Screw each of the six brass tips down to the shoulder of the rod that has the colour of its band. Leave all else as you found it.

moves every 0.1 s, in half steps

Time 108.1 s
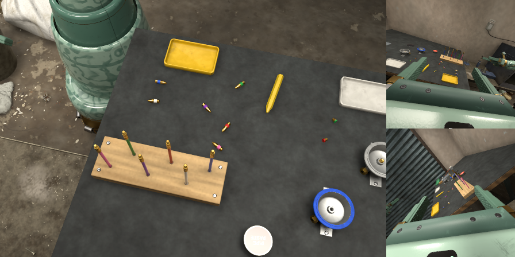C567 R423619322592508462462543418110e322602393 L527596402480509402402495519110e508613518

hold
R502498500
R506496496500502498500
R515490491500504494500
R527486485501508490500e519516487
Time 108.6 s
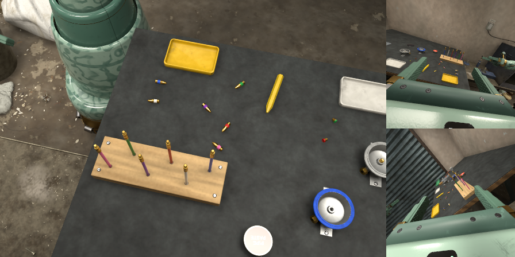C567 R425618321592506460462544419110e323603392 L527596402480509402402495519110e508613518

R537482480503510486500e525520479
R547476475505512484500e534526474
R560474473507514484500e542530468
R570472474509514484500e550530461
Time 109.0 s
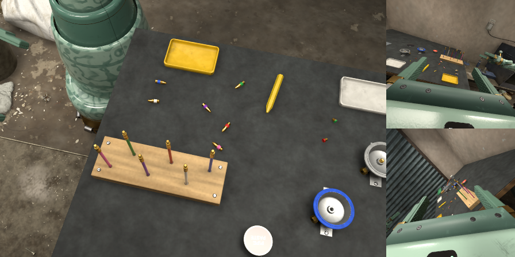C567 R435614316588498453460550423110e330608387 L527596402480509402402495519110e508613518

R579474476511512487500e559528455
R591476483513510491500e567524448
R601478492516508495500e573518442
R610480502516504501500e578512436
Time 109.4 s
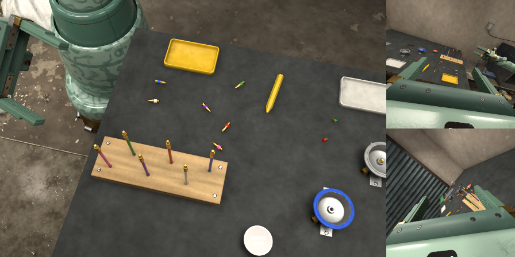C567 R451609312584495447459559430110e344614376 L527596402480509402402495519110e508613518

R617480517516498509500e582502430
R620484533515492519500e584490427
R618490547511486527500e584478425
R611494558506482532500e584468427
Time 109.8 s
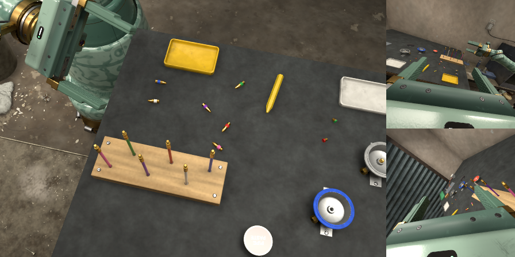C567 R478606317586510450455562436110e362613362 L527596402480509402402495519110e508613518

R598498568500480538500
R584502571494476544500
R566508570489476547500e572442436
R547510563485476547500e563436443
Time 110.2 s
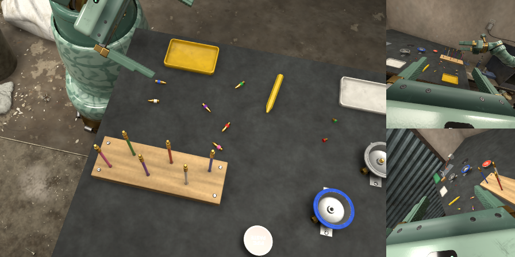C567 R496606331586534462450545426110e378604349 L527596402480509402402495519110e508613518

R529512554481478545500e557436451
R518512543479480545500e550438459
R506512532480482541500e544444468
R501508522482484535500e536448474
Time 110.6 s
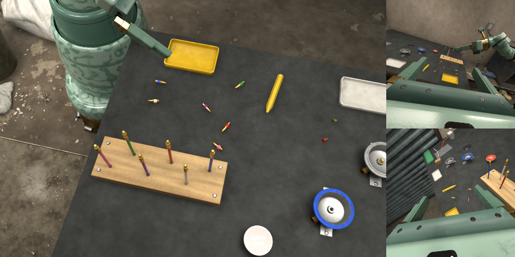C567 R500609341577555467451518414110e389592341 L527596402480509402402495519110e508613518

R495508514484488529500e527458481
R494506508487492523500e521468487
R494502506491494516500e515476491
R496502504496498508500
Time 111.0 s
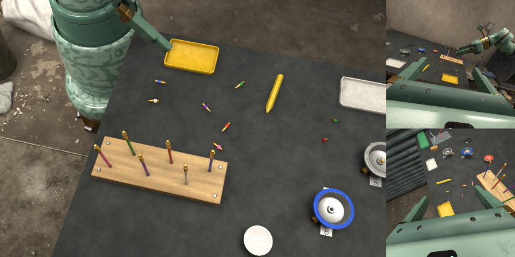C567 R499610343569564466456501410110e393585338 L527596402480509402402495519110e508613518

hold
hold
hold
L514498499
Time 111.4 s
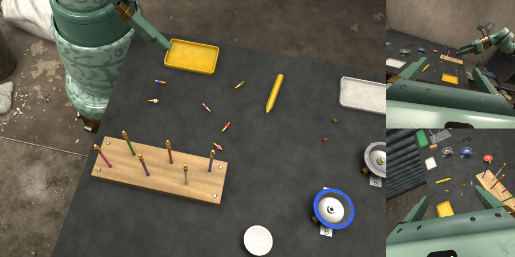C567 R499611343569564466456500410110e394584338 L527596402480509402402495519110e508613518

L532498496
L544500494
L548500495
L540498494
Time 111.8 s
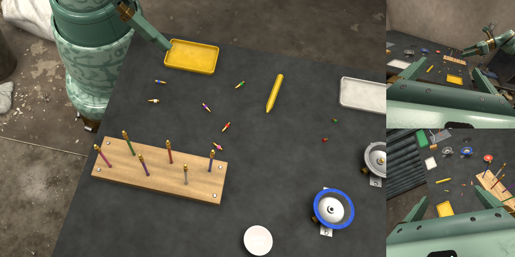C567 R499611343569564466456500410110e394584338 L536596401480509402402495519110e513612516

R500498500 L530498496
L516500499
hold
hold
hold
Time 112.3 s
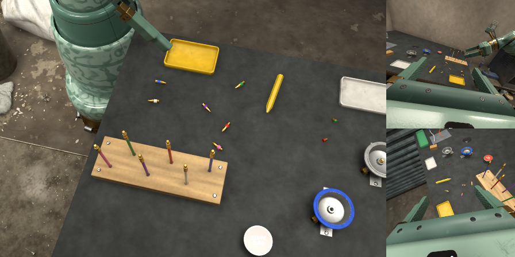C567 R499610343569564466456500410110e394584338 L539596400480509402402495519110e515612514

hold
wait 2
R500498502e500502496 Le502508496
Re502506494 L500498500e506512498
R498498500e502512492 Le512512501
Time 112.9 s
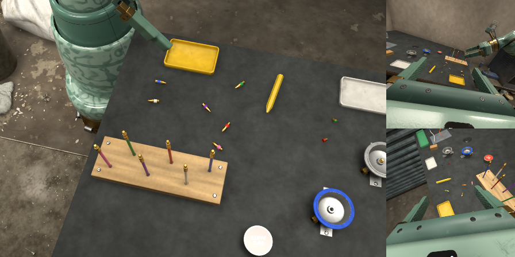C567 R499610343569564466456500410110e394585337 L539596400480509402402495519110e515613514

Re505514490 Le516512503
Re507516488 Le516514503
R500496500e509518486 Le520516503
Re511520487 Le522518503
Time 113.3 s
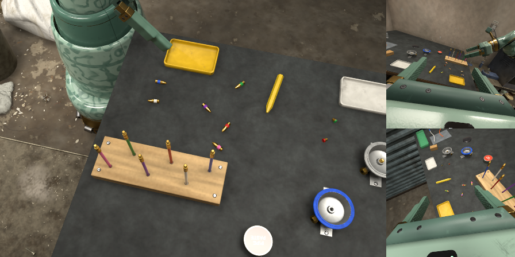C567 R499610343569564466456500410110e395588335 L539596400480509402402495519110e519616515

Re513522485 L500498500e524520501
Re513522483 L500496500e526520501
Re515522483 Le526520501
R500498502e515520483 Le526518501
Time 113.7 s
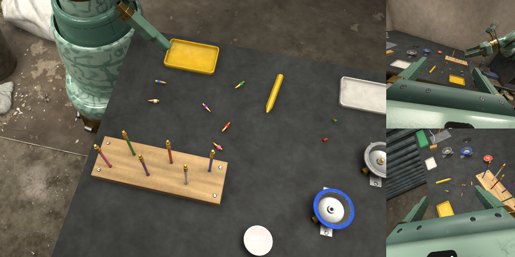C567 R499610343569564466456500410110e398593331 L539596400480509402402495519110e524620515

Re515520483 Le526518501
Re517520483 L500498500e526518499
Re517520483 Le524518499
Re517518483 Le524518499
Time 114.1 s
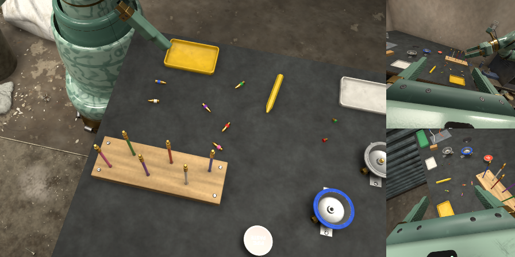C567 R499610343569564466456500410110e402597328 L539596400480509402402495519110e530623516

Re517516483 L500500500e522518499
R500500500e517516483 Le522518497
Re517516483 Le522520497
Re515512485 Le520516497
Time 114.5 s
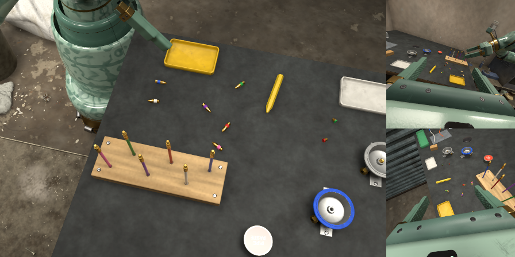C567 R499610343569564466456500410110e405601324 L539596400480509402402495519110e534627515

R500500500e513508487 L500500502e516506503
Re509506490 L500500502e514496507
Le510494507
hold
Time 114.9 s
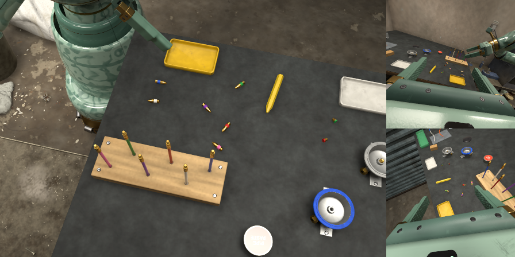C567 R499610343569564466456500410110e407602322 L539596400480509402402495519110e537627516

hold
hold
hold
hold
hold
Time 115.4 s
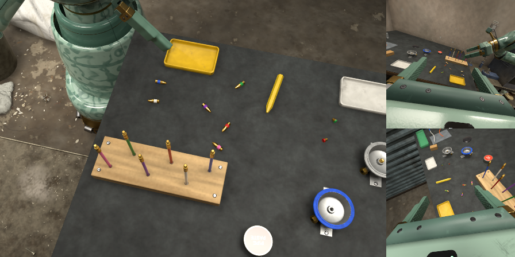C567 R499610343569564466456500410110e407602322 L539596400480509402402495520110e537627516

R502506496516512497460
R504514492534528494460
R509520486554548493460
R511524485569564492460
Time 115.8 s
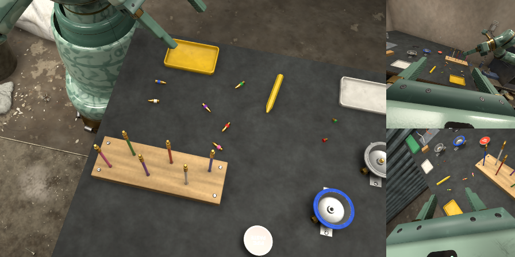C567 R501613341563571469436526428053e409602323 L539596400480509402402495519110e537627516

R513526485573576490460
R513528485571578492481
R513528483568582494500
R511528483566586496500
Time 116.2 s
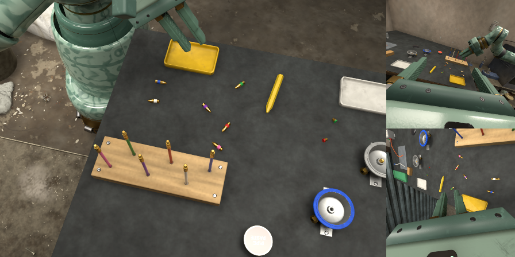C567 R504619337550583475414551494018e413600324 L539596400480509402402495519110e538627516

R511528483562588497500
R511530483558590499500
R511530483552592501500
R511530485548594503500
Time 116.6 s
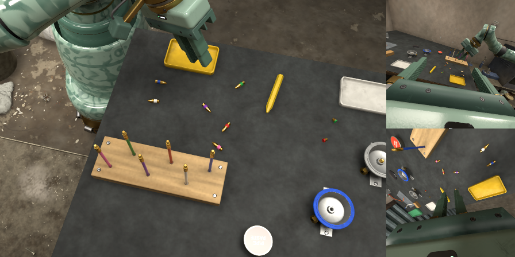C567 R506626333535592482435538566018e419596325 L539596400480509402402495519110e537627516

R511530485546596503500
R511530485542596504500
R509530484538600508500
R509532486534602510500
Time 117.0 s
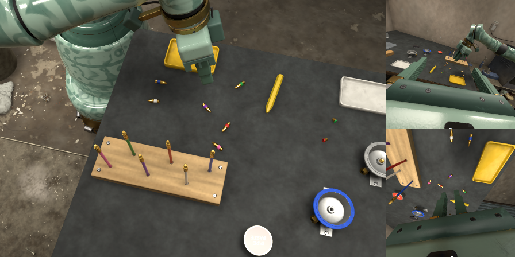C567 R508632331522597489487515598018e425592328 L539596400480509402402495519110e537627516

R509534488529604512500
R507534488525600513500
R505530490519588513500
R502526494513574513500
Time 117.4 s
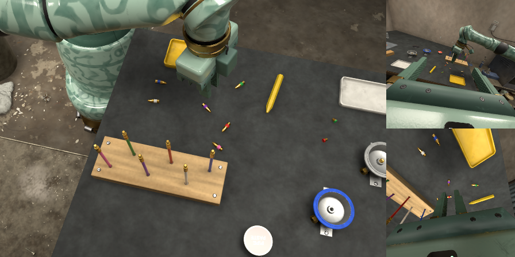C567 R510639328506600497555499584018e434589334 L539596400480509402402495519110e538627516

R500520496507556510500
R500516498504540508500
R498510500502520504500
hold
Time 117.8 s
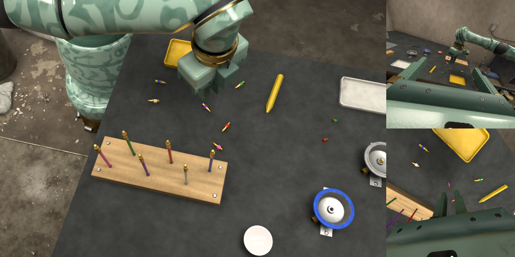C567 R510643328499600500578501563018e438589337 L539596400480509402402495520110e537627516

hold
R500498500500500500500
hold
hold
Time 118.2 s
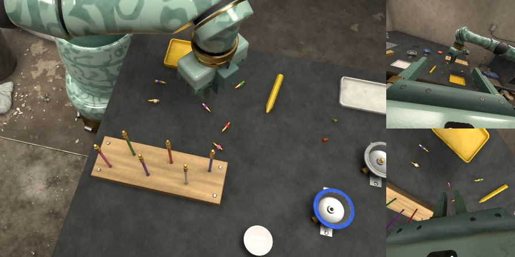C567 R510643328499600500578501563018e438589337 L539596400480509402402495520110e537627516

hold
hold
hold
R498498502
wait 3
R498508502
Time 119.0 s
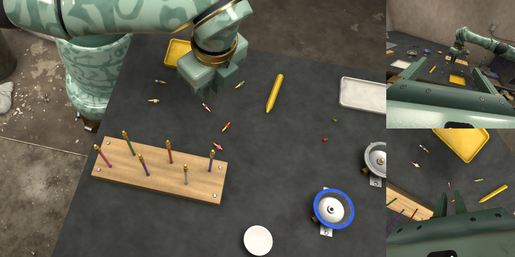C567 R510643328499600500578501563018e438589337 L539596400480509402402495520110e537627516

R496518504500500498500
R492530506
R490536507
R492538508500502500500
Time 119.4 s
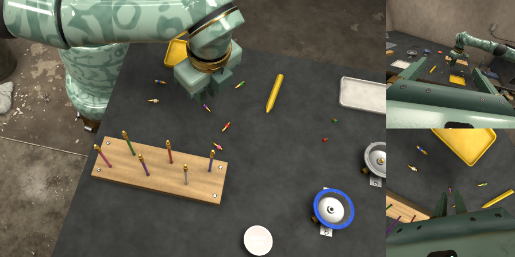C567 R509648329500600500578500563018e436592335 L539596400480509402402495520110e537627516

R494532504
R496528504
R498522502
R500516502
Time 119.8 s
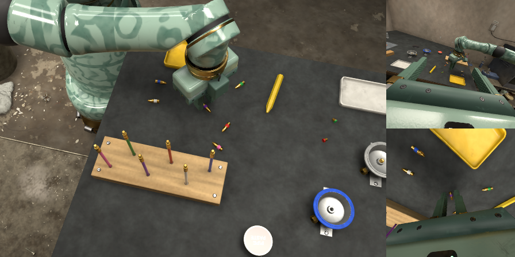C567 R508655329500600500578500562018e435596335 L539596400480509402402495520110e537627516

R500512500
R498506500
hold
hold
hold
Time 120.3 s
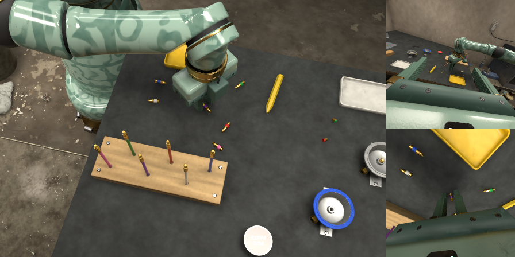C567 R508656329500600500578500562018e435597335 L539596400480509402402495520110e537627516

R500502502
R500504502
hold
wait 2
R500502500
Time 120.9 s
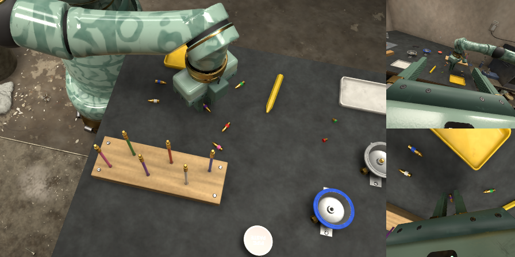C567 R508657330500600500578500562018e436597335 L539596400480509402402495520110e537627516

R500504500
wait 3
R498502500
hold
R498502500
hold
hold
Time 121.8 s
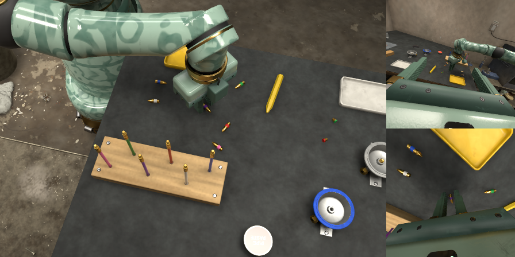C567 R508658329500600500578500562018e436598335 L539596400480509402402495520110e537627516

R498502500500500500495
hold
R500502502500500498496
hold
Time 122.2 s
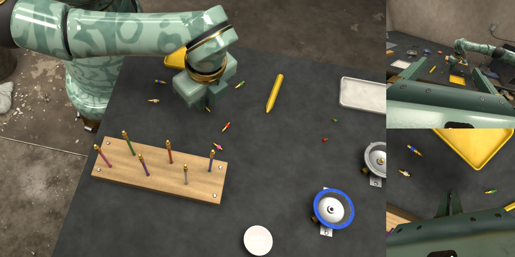C567 R508658329500600500578500562008e435598335 L539596400480509402402495520110e537627516

R500502500502500500497
hold
R500502502500500500500
hold
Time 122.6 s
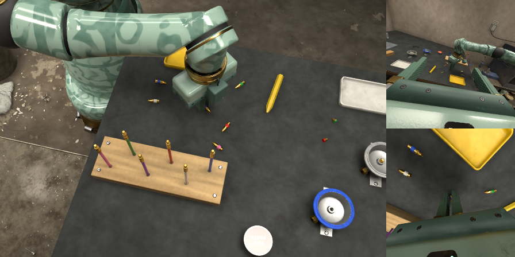C567 R508658329500600500578500562007e435598335 L539596400480509402402495520110e537627516

hold
hold
R498480498
R494456494502498496500
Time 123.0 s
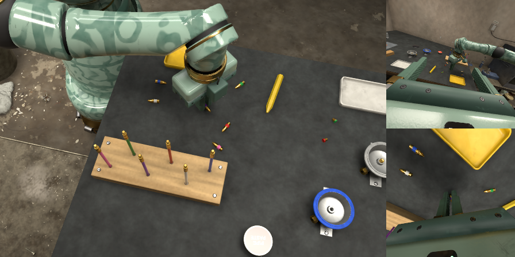C567 R508655329501600500578499562007e435597335 L539596400480509402402495519110e537627516

R485428483505488486500
R475416473511474475500
R468414460514464463500
R465422454515458453500
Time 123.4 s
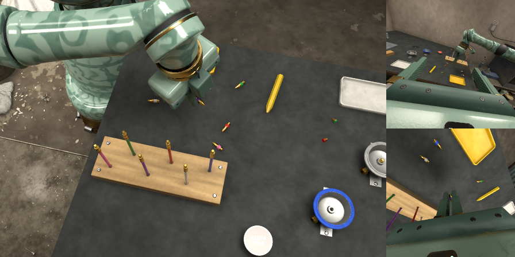C567 R503639323520597510563479575007e423593327 L539596400480509402402495520110e537627516

R459430448513452445500
R455434443509450438500
R453440437506450432500
R452444435500452426500
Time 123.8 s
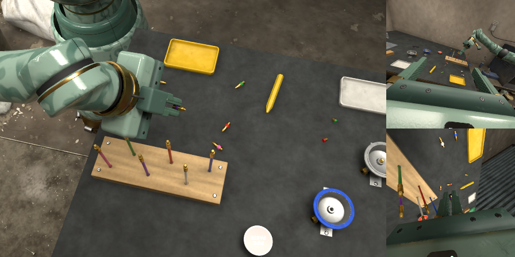C567 R494626311554579529518456588007e401601321 L539596400480509402402495520110e537627516

R450450433494454420500
R450456431491458413500
R456466435485466409500
R461476440483474409500
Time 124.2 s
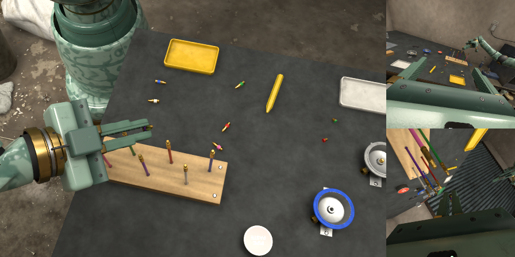C567 R484617297581539543467469589007e391614322 L539596400480509402402495520110e537627516

R472490454483482417500e521568523
R486504471484488431500e545564527
R501518486489494447500e547554527
R508520498492498464500e535534522
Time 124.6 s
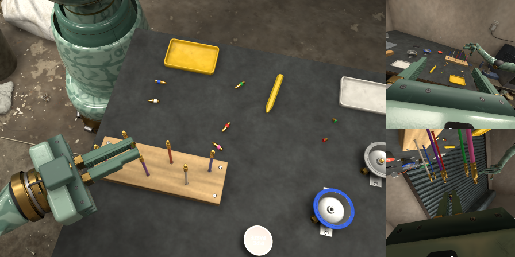C567 R482618292588504548452497588007e397626327 L539596400480509402402495520110e538627516

R508514502497500480500
R504504502
hold
hold
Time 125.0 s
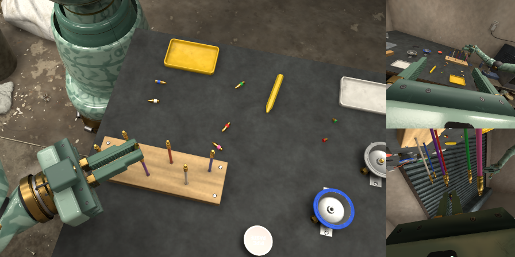C567 R482620292588499548452500588007e400628329 L539596400480509402402495520110e538627516

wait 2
R498510500
R498522498498502502500e512512509
R500522498
R500512500500500500500
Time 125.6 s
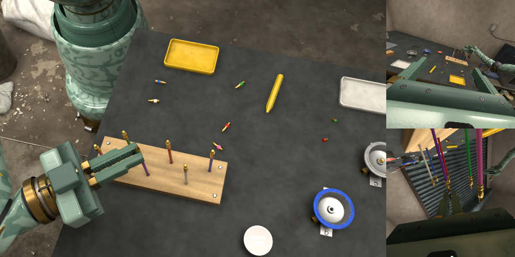C567 R482623292588500547453500588007e401630330 L539596400480509402402495520110e538627516

R500506502
R500506502
R500506500
R500504500
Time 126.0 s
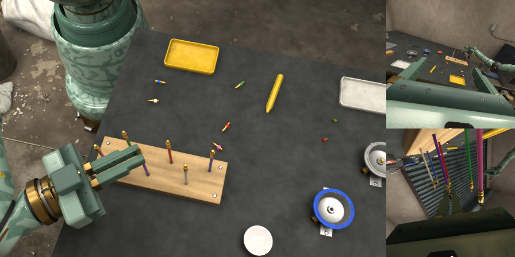C567 R482625292588500547453500588007e402630330 L539596400480509402402495520110e538627516

R500502502
R500504502
hold
hold
